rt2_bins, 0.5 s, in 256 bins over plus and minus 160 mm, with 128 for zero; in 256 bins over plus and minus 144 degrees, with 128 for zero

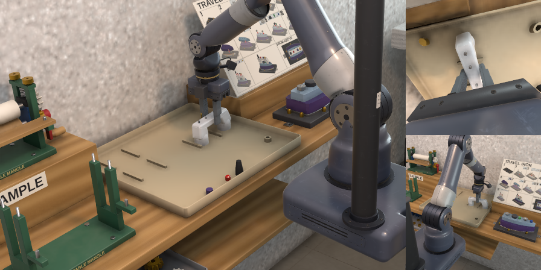R 534 34 60, 0 -1 -100, -98 -19 0, 31. Base. Camera -758 1189 850, 68 -59 -44, -68 -73 -8

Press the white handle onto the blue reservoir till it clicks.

0 128 128 142 128 128 128 214 128 128 128
